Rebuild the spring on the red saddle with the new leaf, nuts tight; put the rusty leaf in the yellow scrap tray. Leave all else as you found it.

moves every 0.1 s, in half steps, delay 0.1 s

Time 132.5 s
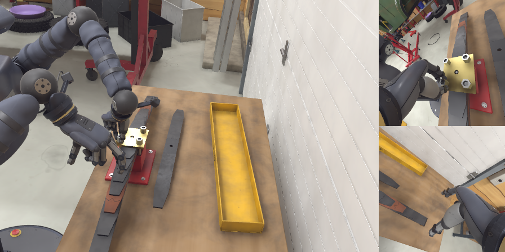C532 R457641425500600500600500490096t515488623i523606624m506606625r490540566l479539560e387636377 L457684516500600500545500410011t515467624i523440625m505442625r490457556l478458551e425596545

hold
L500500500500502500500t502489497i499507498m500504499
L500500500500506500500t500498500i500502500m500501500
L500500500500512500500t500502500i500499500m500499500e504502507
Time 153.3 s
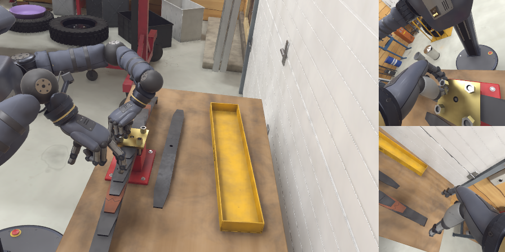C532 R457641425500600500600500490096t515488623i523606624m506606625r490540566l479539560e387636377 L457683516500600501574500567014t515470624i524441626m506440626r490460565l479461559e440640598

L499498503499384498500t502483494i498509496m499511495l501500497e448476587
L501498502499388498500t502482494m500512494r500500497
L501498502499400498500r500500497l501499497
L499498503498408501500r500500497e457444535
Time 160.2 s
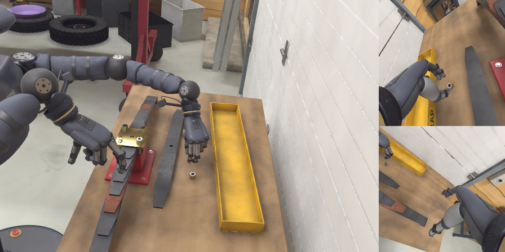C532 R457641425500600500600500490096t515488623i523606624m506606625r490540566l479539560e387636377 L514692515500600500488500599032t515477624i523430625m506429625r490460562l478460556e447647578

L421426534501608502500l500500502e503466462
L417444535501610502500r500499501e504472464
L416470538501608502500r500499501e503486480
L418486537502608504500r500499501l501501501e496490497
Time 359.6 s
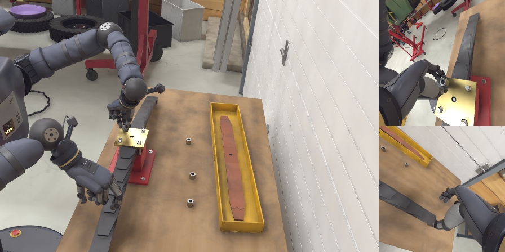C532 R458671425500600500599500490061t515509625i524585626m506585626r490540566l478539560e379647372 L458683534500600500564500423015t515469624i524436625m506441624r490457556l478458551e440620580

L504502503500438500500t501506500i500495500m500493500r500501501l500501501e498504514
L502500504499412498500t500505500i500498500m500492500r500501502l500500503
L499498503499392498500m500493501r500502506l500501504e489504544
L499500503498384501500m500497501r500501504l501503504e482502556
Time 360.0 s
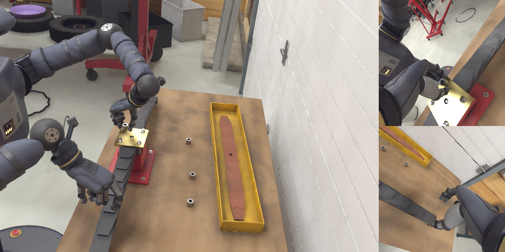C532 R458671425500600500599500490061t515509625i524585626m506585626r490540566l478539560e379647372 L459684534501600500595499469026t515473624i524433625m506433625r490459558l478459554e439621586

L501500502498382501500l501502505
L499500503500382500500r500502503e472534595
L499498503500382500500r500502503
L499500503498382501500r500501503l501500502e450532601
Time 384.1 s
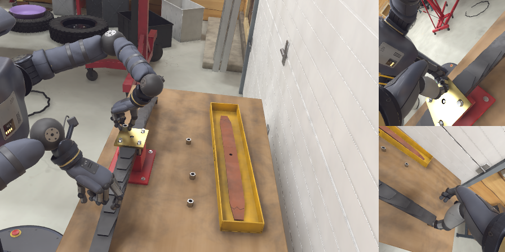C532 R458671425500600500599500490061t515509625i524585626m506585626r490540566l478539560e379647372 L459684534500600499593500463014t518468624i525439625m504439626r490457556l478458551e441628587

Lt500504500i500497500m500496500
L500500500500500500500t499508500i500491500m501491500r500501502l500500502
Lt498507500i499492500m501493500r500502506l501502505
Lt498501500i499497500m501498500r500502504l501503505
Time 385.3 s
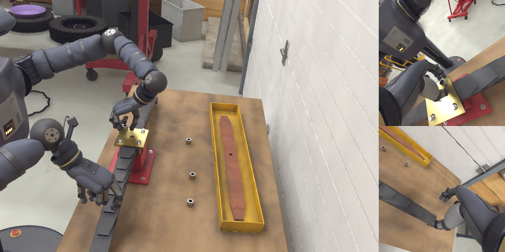C532 R458671425500600500599500490061t515509625i524585626m506585626r490540566l478539560e379647372 L459684534501600500600499503027t516474624i524432625m506433626r490460566l478461559e439629593

L499500503498430501500
L500500500498430501500
L500500500500434500500e470498551
L500498500500440500500
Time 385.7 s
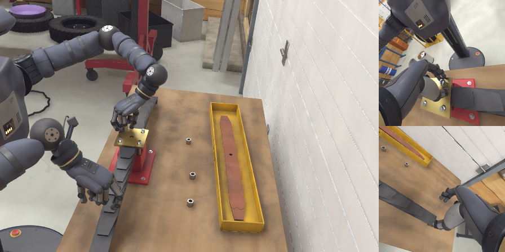C532 R458671425500600500599500490061t515509625i524585626m506585626r490540566l478539560e379647372 L459684534500600500586500552027t516474624i524432625m506433626r490460566l479461559e434629604

L498498501499458498500
hold
L500500500500496500500
hold
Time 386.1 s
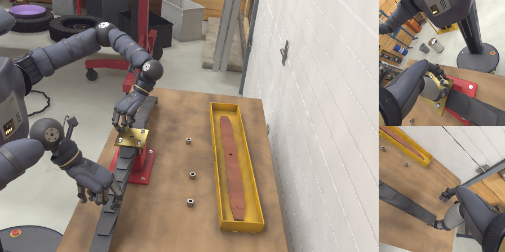C532 R458670425500600500599500490061t515509625i524585626m506585626r490540566l478539560e379647372 L459684534501600500574499567027t516474624i524432625m506433626r490460566l479461559e431628608

Li500501500m500501500
Lt499496500i500505500m500506500
hold
Li500505500m500506500
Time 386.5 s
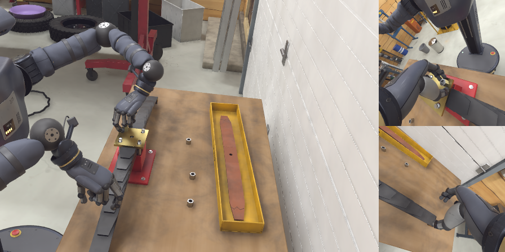C532 R458671425500600500599500490061t515509625i524585626m506585626r490540566l478539560e379647372 L459684534501600500574500567020t515472624i524436625m506437626r490460566l479461559e431628608

Lt500497501i500505500m500506500
Lt500497501i500505500m500506500
Lt500496500i500501500m500500499
Lt501492497i499504498m500505497
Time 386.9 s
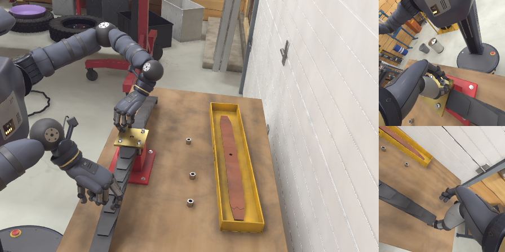C532 R458671425500600500599500490061t515509625i524585626m506585626r490540566l478539560e379647372 L459684534501600500574500567016t515470625i524439626m507440626r490460566l479461559e431628608

Lt502480492i498510496m499511494r500500498l500500498
Lt503470487i497516494m499517492r500500497
Lt503474490i497514495m499515493l501500497
L500498500500506500500t502480493i498511497m499512495r500500497
L501498502500518500500r500500497l501499498e508494485
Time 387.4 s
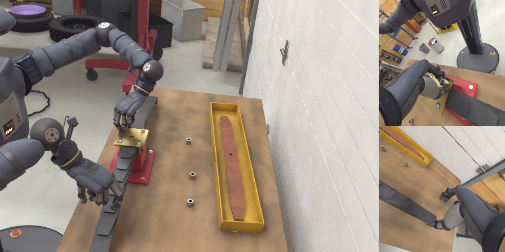C532 R458671425500600500599500490061t515509625i524585626m506585626r490540566l478539560e379647372 L459684534500600500574500567012t516468624i524440625m507441625r490460563l479461557e431629608

L501500502500530500500t501479492i498511496l500500498
L500500500500540500500r500500497l500500498
L500500500500548500500t500476491i498513495m499513494l500500498
L501500502500550500500t500478491i498512495m499512494r500499497l500499498e519498463
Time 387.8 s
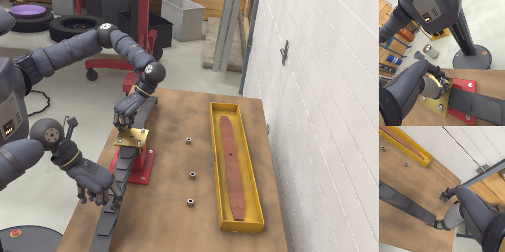C532 R458671425500600500599500490061t515509625i524585626m506585626r490540566l478539560e379647372 L459684534500600500588500547012t517468624i524440626m506442625r490460560l479460554e435629602

L501500502500548500500t500475490i497514495m499513494l500499498
L500500500502548499500t500472488i497515494m499514493r500499498l500499498
L500500500502542499500t499471487i497517493m500515492r500499499
L501500502500534500500r500499499l500499499
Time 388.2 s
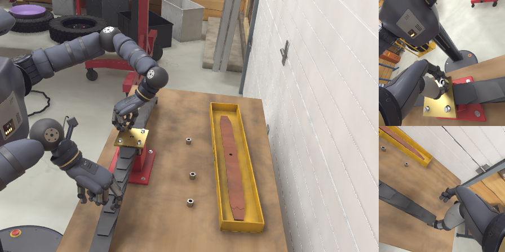C532 R458671425500600500599500490061t515509625i524585626m506585626r490540566l478539560e379647372 L459684534500600500599500510009t515466623i524439626m506444625r490459557l478459551e438629595

L502498504500522500500t502473488m500512493r500499499e503492485
hold
hold
hold
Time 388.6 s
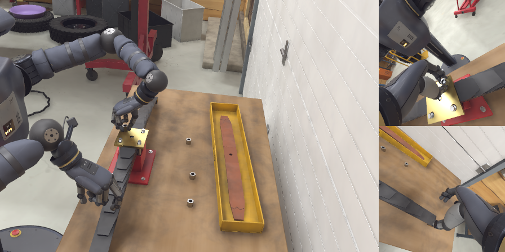C532 R458671425500600500599500490061t515509625i524585626m506585626r490540566l478539560e379647372 L459684533500600499600500500009t514465623i525439626m507444625r490458556l478458551e439628592

Lt504475490m498512494r499499500
Lt502488496i498508497m499506497r500499500
Lt501500500i500499500m501500500r500501500
Lt500502500i500498500m501498500r500501500
Lt500503500i500498500m501497500
Lt500503500i500497500m500497500
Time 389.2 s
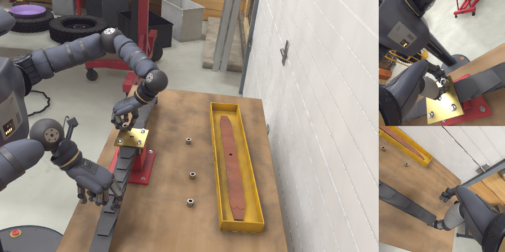C532 R458671425500600500600500490061t515509625i524585626m506585626r490540566l478539560e379647372 L459684534500600499600500500014t513468623i525436626m507441625r490458556l478458551e439628592

L500500504t501508500i500492499m500489499r500500502l500501502
Lt501508501i499493500m500488500r500501504l501502503
Lt501506501i499496500m499489500l501502506
L500500500500498500500t501503501m499497500r500501506l500501503
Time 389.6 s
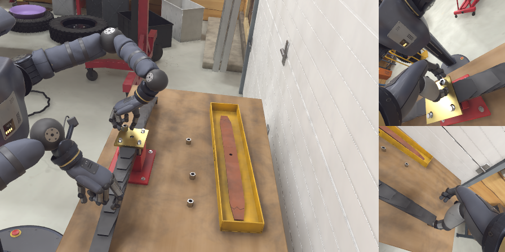C532 R458671425500600500600500490061t515509625i524585626m506585626r490540566l478539560e379647372 L459684534500600500600500500032t514475624i524429626m507428625r490459560l478460554e439628593

L498500501500484500500m500501500l500500502
L499500503500470500500r500500504l500500502
L499500503500466500500r500500502
L501500502500468500500r500500502
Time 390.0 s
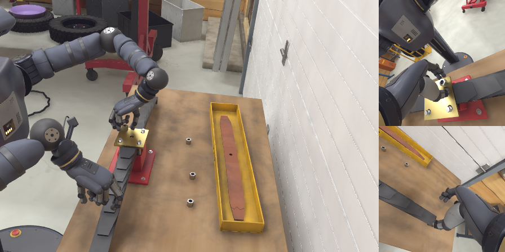C532 R458671425500600500600500490061t515509625i524585626m506585626r490540566l478539560e379647372 L459684535500600500598500517032t515477624i524430626m507429625r490460565l478460558e437629596

L500500500500462500500l501500502e485496528
L500500500500456500500
L498498501500470500500
L499498503500488500500
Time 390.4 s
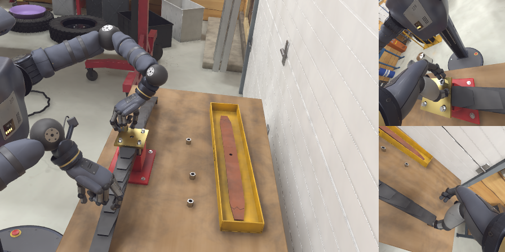C532 R458671425500600500599500490061t515509625i524585626m506585626r490540566l478539560e379647372 L459684535500600500591500542032t515477624i524430626m507429625r490460566l479460559e435628602

L500500500
hold
hold
hold
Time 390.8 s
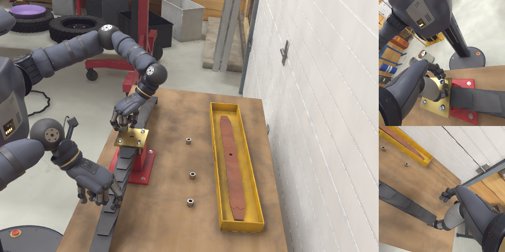C532 R458671425500600500599500490061t515509625i524585626m506585626r490540566l478539560e379647372 L459684535500600500590500543032t515477624i524430626m507429625r490460566l479460559e435629602

Lt500495500i500506500m500505500
hold
Lt500495500i500506500m500505500
Lt500495500i500506500m500505500
Lt500496500i500506500m500505500
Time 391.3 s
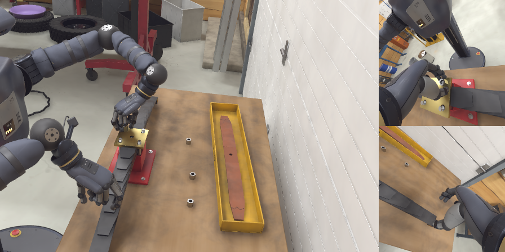C532 R458671425500600500599500490061t515509625i524585626m506585626r490540566l478539560e379647372 L459684535500600500590500543020t515471624i524437626m507435625r490460566l479460559e435629602

Lt500496500i500506500m500505500
Lt500495500i499501500m499500500
Lt500499499i499502499m500501499
Lt501488496i498508497m499507497r500500499l500500499
Lt502478492i498514495m499513495r500500497l500500497
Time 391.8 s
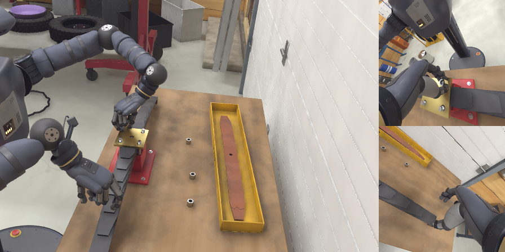C532 R458671425500600500599500490061t515509625i524585626m506585626r490540566l478539560e379647372 L459684535500600500590500543013t515467624i524440626m506437625r490460566l479460559e435629602

Lt502477492i498515495m499513495
Lt502475490i497515494m500513494r500500497
L502498499499506498500t503472488i497515494m500515493r500500497l501499498
L502500499499516498500t503471487i496516494l501499498
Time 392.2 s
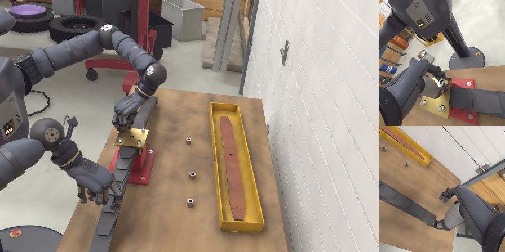C532 R458671425500600500600500490061t515509625i524585626m506585626r490540566l478539560e379647372 L459684535501600500591499542010t516465624i524442625m506439625r490460562l479460556e435629602

L502500499500528500500r500500497l501499498
L502500499500540500500t502472487i496516493r500500497l500500498e517498467
L502500499500548500500
L500500500500550500500t500472487i497518492r500499497l500500498
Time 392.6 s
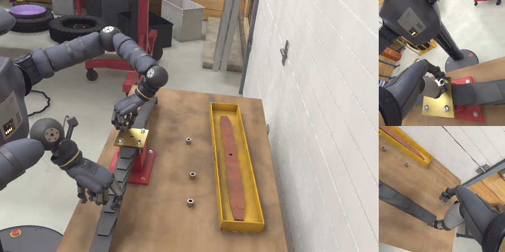C532 R458671425500600500599500490061t515509625i524585626m506585626r490540566l478539560e379647372 L459684535501600500599499517010t518465624i524441626m506439625r490460559l479460553e437629596

L500500500500548500500e514498466
L500500500500548500500t498472487l500499498
L500500500502544499500
L501500502502536499500t495472487r499499499
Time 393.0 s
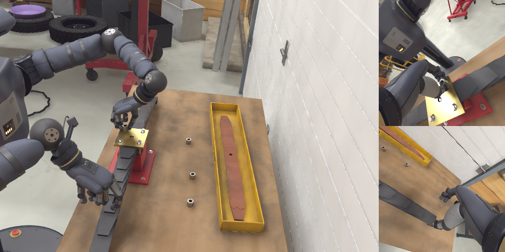C532 R458671425500600500599500490061t515509625i524585626m506585626r490540566l478539560e379647372 L459684534500600499598500483010t520465624i524441626m506440625r490459557l478459551e440629590

L501500502500524500500
L501500502500512500500
Lt494472487i497518493r500498499
hold
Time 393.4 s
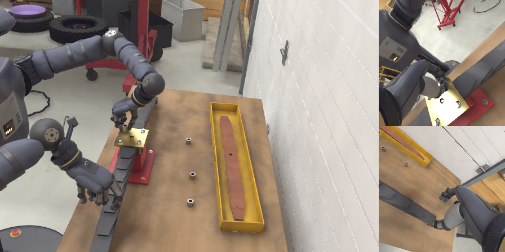C532 R458671425500600500599500490061t515509625i524585626m506585626r490540566l478539560e379647372 L459684534500600499596500472010t520465624i524441626m506440625r490458556l478458551e441629589

hold
Lt496485495i497509497m500507497r500501500
Lt501500500i499499500m500501500
Lt500502500i499498500m500499500
Lt500502500i499497500m500497500
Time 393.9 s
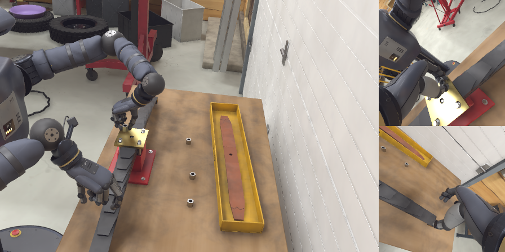C532 R458671425500600500599500490061t515509625i524585626m506585626r490540566l478539560e379647372 L459684534500600499596500472013t520467624i525439626m506439625r490458556l478458551e441629589

Lt500503500i500497500m500496500
Lt499508500i500491500m500492500r500501502l500501501
Lt497509500i500492500m500491500r500501503l501503503
Lt496506500m500495500r500501507l501502505
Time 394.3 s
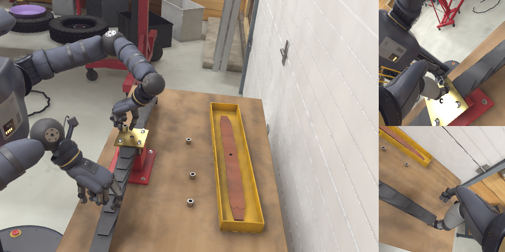C532 R458671425500600500599500490061t515509625i524585626m506585626r490540566l478539560e379647372 L459684535500600500596500472028t519474624i525431626m506431625r490459558l478460552e441629589

Lt497503500i499498500
L499500498500498500500t498501500r500501504l500500502
L499500498500492500500r500501503l500500502e498494501
L500500500500488500500r500500502e497494504
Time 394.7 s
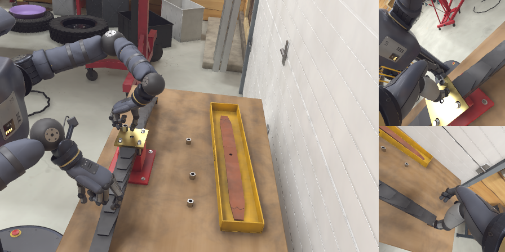C532 R458671425500600500599500490061t515509625i524585626m506585626r490540566l478539560e379647372 L459685534500600500597500474032t516477624i524430626m506429625r490460564l479461556e441629589

L500498500500486500500r500500502
L500498500500476500500l500500502
L500498500500460500500r500500501
L501500502500462500500
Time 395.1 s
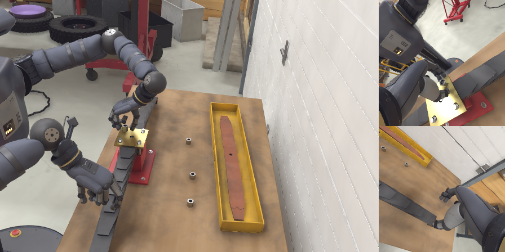C532 R458671425500600500599500490061t515509625i524585626m506585626r490540566l478539560e379647372 L459684534500600500600500493032t515477624i524430626m506429625r490460566l478461559e440629592

hold
hold
hold
Lt500496500i500507499m500505500
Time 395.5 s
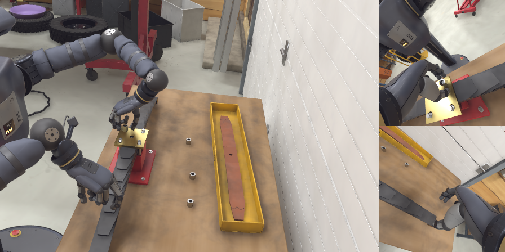C532 R458671425500600500599500490061t515509625i524585626m506585626r490540566l478539560e379647372 L459684534500600500600500501032t515477624i524430626m506429625r490460566l478461559e439629593

hold
Lt500496500i500506500m500505500
Lt500496500i500504500m500505500
Li500505500m500505500
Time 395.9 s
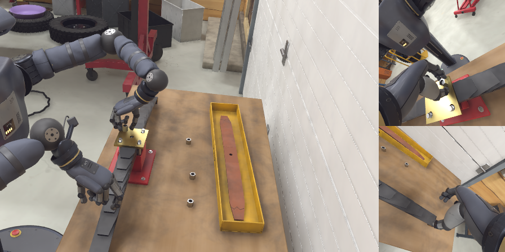C532 R458671425500600500599500490061t515509625i524585626m506585626r490540566l478539560e379647372 L459684534500600500600500501021t516472624i524437626m506435625r490460566l478461559e439629593

Lt499496500i500506500m500505500
Lt499496500i500501500m500501500
Lt500496500i500499499
Lt500499500i499503499m500502499
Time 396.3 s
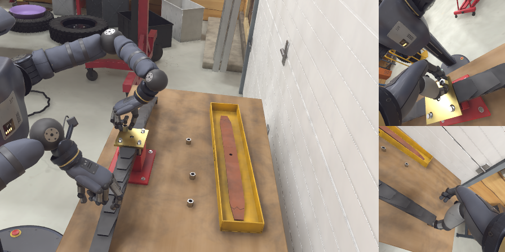C532 R458671425500600500599500490061t515509625i524585626m506585626r490540566l478539560e379647372 L459684534500600500600500501015t515468624i524438626m506437626r490460566l478461559e439629593

L500500500t501488496i498510497m500509496r500500499l501500499
Lt502477491i497516495m499515494r500500497l501500497
Lt503470487i497518493m499517492
L502500499500502500500t503471487r500500497
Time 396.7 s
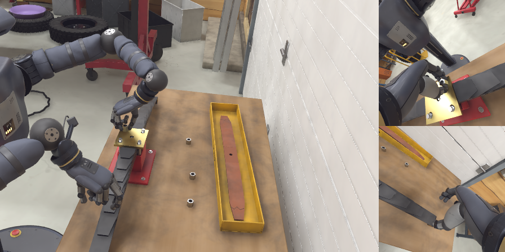C532 R458671425500600500600500490061t515509625i524585626m506585626r490540566l478539560e379647372 L459684535500600500600500501011t515466624i524441625m505440625r490460563l479461557e439629593

L502498499500512500500r500500497l501499498e500492491
L501498497500524500500l501499498
L499498498500536500500m500516492r500500497l500499498
L499500498500544500500
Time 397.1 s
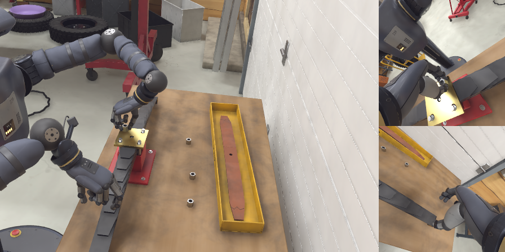C532 R458671425500600500599500490061t515509625i524585626m506585626r490540566l478539560e379647372 L459684534500600500599500485010t518466624i525441625m505440625r490460560l479460554e440629590

L500500500500548500500t500472487m500515493r500499497l500500498e507492474
L500500500500548500500
L501500502499548498500e501476475
L503500501499548498500t494472487i496518493m499513493r499499498l500499499
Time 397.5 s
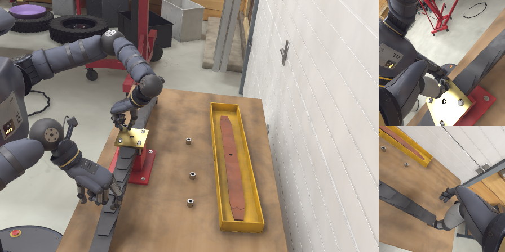C532 R458671425500600500599500490061t515509625i524585626m506585626r490540566l478539560e379647372 L459684534500600499588500452009t523466624i525440626m506442625r491459558l479460552e441627585

L504500503502540499500e500486482
L503500501502530499500t491473488i496519493m500512494l500499499
L502498499500516500500r500498499l500499499
Lt490474488m502512494
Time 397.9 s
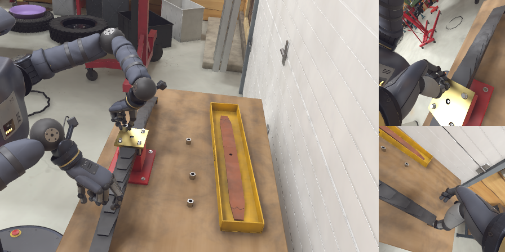C532 R458671425500600500599500490061t515509625i524585626m506585626r490540566l478539560e379647372 L459684534499600499576500434007t523464623i526441626m504442625r490458556l478459551e441625583

Lt489475488m501513493
L501500502
Lt492482493i496513495m501510495
Lt497495499i499503499m501503499
Lt500501500i500498500m501499500
Lt500502500i500497500m500497500
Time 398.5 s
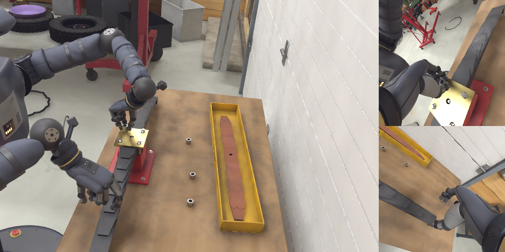C532 R458671425500600500599500490061t515509625i524585626m506585626r490540566l478539560e379647372 L459684534499600499576500434009t523465624i526440626m504441625r490457556l478458551e441625583

Lt500503500i500496500m500496500
Lt499504500i500495500m500496500r500500501
Lt495511501i500489500m501490500r500501502l500501501
Lt494509501i499492500m501490500r500502506l501502505
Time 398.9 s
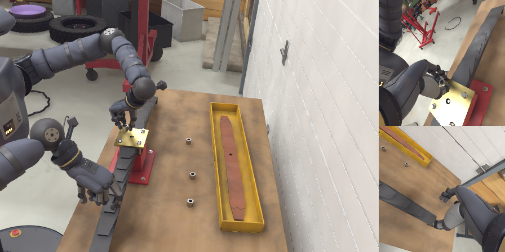C532 R458671425500600500599500490061t515509625i524585626m506585626r490540566l478539560e379647372 L459684534500600499575500434021t522470624i526433626m504435625r490457557l478458551e441625583

Lt494506501i498496500m502494500r500501504l500502504
Lt496502500m501499500r500503504l501501506
L498494501m501501500r500502504
L498488501l501501504
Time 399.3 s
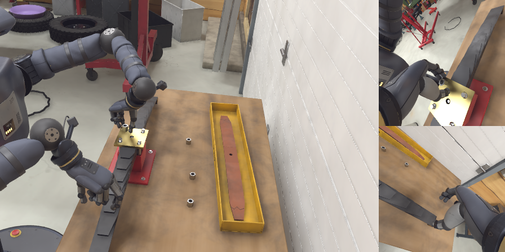C532 R458671425500600500599500490061t515509625i524585626m506585626r490540566l478539560e379647372 L459684534500600499575500434032t516476624i524429626m506429625r490461563l479460558e441625583

L500476500l500500502
L503464501500498500500r500499501l500500501e489470496
L510468506500478500500r500499501e488470499
L520482512500452500500r500499501e494490510
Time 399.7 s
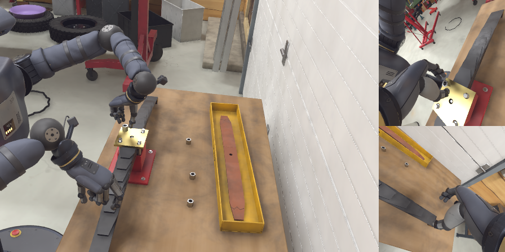C532 R458671425500600500599500490061t515509625i524585626m506585626r490540566l478539560e379647372 L460678535500600499579500439032t516477624i524429626m506429625r490460565l479461559e439620583

L539494523500422500500e499510521
L557500534500400500500r500500501e497516533
L574500541500388500500e496520536
L584500547500386500500e496520536
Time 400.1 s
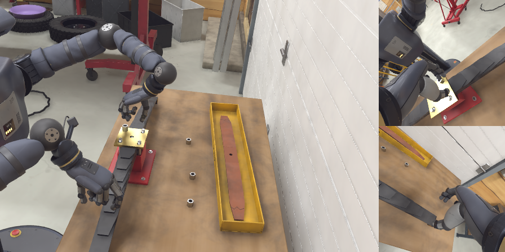C532 R458671425500600500599500490061t515509625i524585626m506585626r490540566l478539560e379647372 L471677541500600500600500502032t516477624i524429626m506429625r490460566l479461559e439623589

L591500551499386498500e494522537
L593502551499386498500e494532541
L593518551500386500500e496548545
L592540552500386500500e491558554
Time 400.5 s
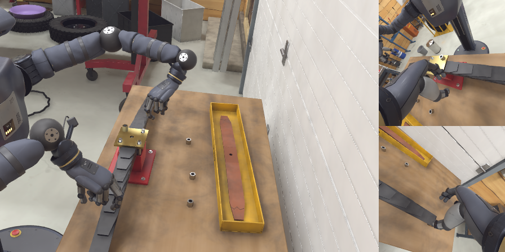C532 R458671425500600500599500490061t515509625i524585626m506585626r490540566l478539560e379647372 L491678551500600500565500576032t516477624i524429626m506429625r490460566l479461559e438630596

L592564552501386497500
L591580551501386497500
L583592543501386497500e477530548
L570594536501386497500e476520546
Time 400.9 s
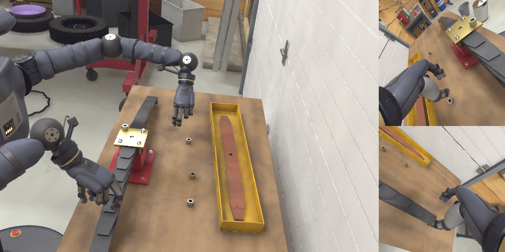C532 R458671425500600500599500490061t515509625i524585626m506585626r490540566l478539560e379647372 L509694562499600501486499599032t516477624i524429626m506429625r490460566l479461559e435640606

L551582526501404497500e479508533
L533564517500430496500e488504520
L517542507500460496500e496502509
L504522500e499500503
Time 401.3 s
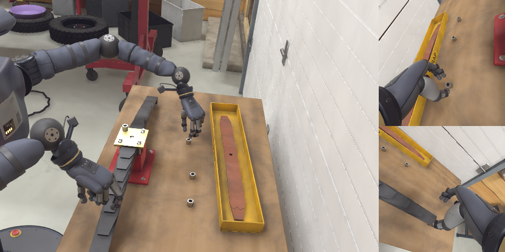C532 R458671425500600500599500490061t515509625i524585626m506585626r490540566l478539560e379647372 L518708567500600500437500578032t516477624i524429626m506429625r490460566l479461559e432641611

L499510498502498499500
hold
hold
hold
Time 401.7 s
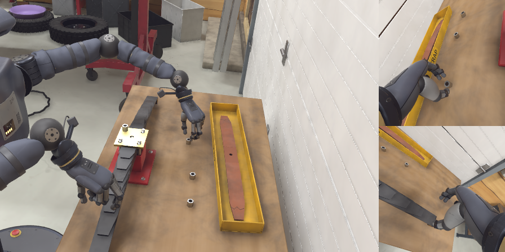C532 R458671425500600500599500490061t515509625i524585626m506585626r490540566l478539560e379647372 L518710567500600501436499577032t516477624i524429626m506429625r490460566l479461559e432641611

hold
L499510498500504500500
L499520498500506500500
L500528500
L500528500500502500500
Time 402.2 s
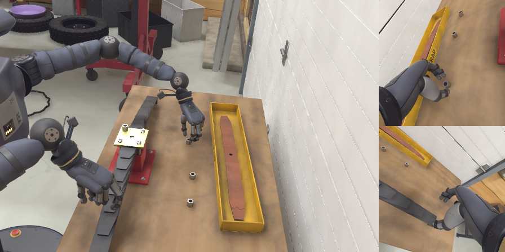C532 R458671425500600500599500490061t515509625i524585626m506585626r490540566l478539560e379647372 L517713567500600501438499579032t516477624i524429626m506429625r490460566l479461559e433643610

L500520500
L500512500
hold
hold
